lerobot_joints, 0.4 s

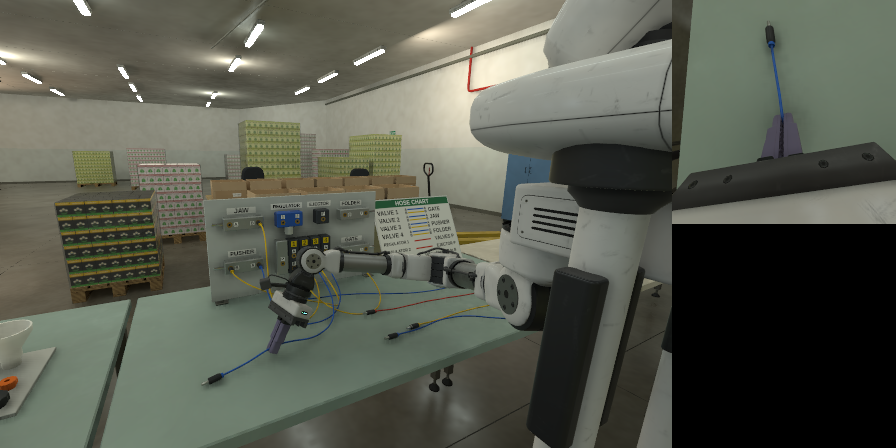R joints 28 75 -86 108 90 -71 -25, 643 322 28, -12 49 -86, 98 22 -1, 2. Torso joints 606. Base. Camera -26 490 475, 87 -44 -21, -44 -90 1
{"j1.pos": 27.5, "j2.pos": 75.1, "j3.pos": -85.7, "j4.pos": 107.6, "j5.pos": 90.2, "j6.pos": -71.3, "j7.pos": -25.2, "grip.pos": 2, "t1.pos": 605.6, "forward.pos": 0.0, "left.pos": 0.0, "turn_left.pos": 0.0}

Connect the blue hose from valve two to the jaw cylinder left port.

{"j1.pos": 28.5, "j2.pos": 74.5, "j3.pos": -86.2, "j4.pos": 107.7, "j5.pos": 90.0, "j6.pos": -71.4, "j7.pos": -26.3, "grip.pos": 0, "t1.pos": 605.7, "forward.pos": 0.0, "left.pos": 0.0, "turn_left.pos": 0.0}
